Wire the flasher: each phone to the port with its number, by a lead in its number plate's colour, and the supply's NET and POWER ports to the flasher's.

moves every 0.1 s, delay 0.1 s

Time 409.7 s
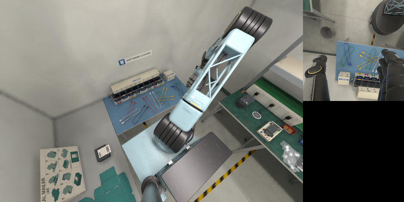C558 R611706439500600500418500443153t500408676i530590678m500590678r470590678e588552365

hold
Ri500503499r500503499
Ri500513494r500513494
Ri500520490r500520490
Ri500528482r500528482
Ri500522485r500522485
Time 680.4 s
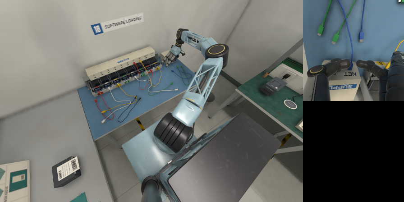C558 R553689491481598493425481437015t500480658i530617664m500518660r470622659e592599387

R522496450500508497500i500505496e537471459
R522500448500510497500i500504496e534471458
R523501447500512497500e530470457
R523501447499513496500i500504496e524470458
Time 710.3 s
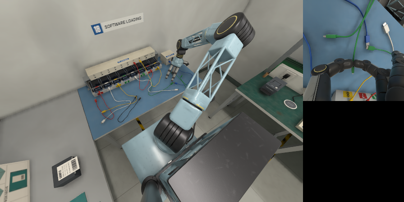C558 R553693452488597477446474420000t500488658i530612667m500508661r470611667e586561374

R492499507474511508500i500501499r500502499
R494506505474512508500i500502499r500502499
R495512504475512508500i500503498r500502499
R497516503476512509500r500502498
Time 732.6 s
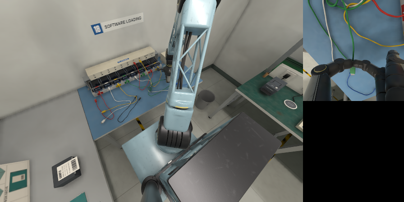C558 R532686427500600508495492600000t500488658i530605672m500507661r470598675e532522359

R464468466m500485490
R459472468t500510494i500506496m500484490r500501500
R455476470i500507495r500502499
R451481472i500508495m500483489r500503498
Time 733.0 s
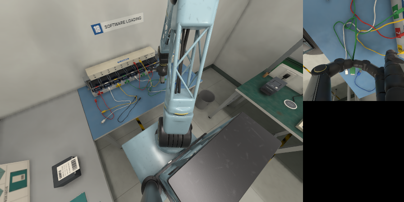C558 R516673413500600508495492600000t500488658i530603673m500507661r470597676e523511342

R449485475t500511493i500508495m500482488r500504498
R447488476
R446489477t500512492m500481487
R445490481m500480486
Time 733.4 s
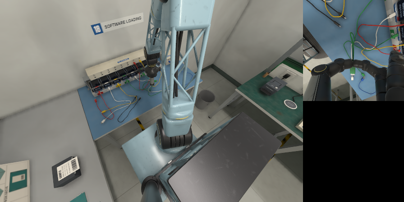C558 R495667403500600508495492600000t500488658i530610669m500507661r470601674e514506330

R445491486500497500500t500513492r500499500e487498493
R449495496499486500500m500479485r500498501e491502505
R455499506498473500500t500514491i500499500m500478485r500498501
R462502512497466500500i500499501m500477484r500498501
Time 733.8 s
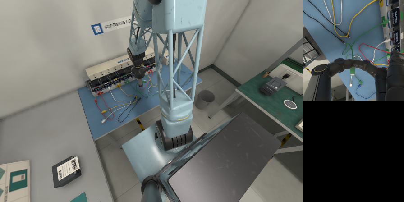C558 R473664399500600508482493598000t500488658i530611668m500507661r470600674e508506327

R468503514498464499500i500499501r500497501
R473503513499464499500t500512492i500496502m500480486r500498501
R474503512499465499500t500510493i500499500m500483489r500501499
R475503511499465499500t500508495i500503498m500487492r500505498
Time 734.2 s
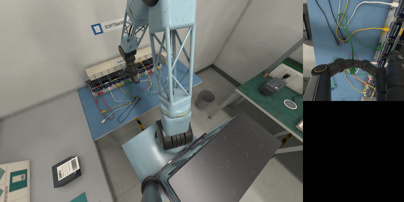C558 R459665404499600504435496576000t500488658i530606671m500507661r470597675e506510336

R476503510499465498500t500506496i500509494m500490494r500508496
R476503510500465498500t500504498i500511492m500493497r500510494
R475503511500465498500i500509493m500493496r500510494
R476503512500465498500t500505497m500492495r500508495
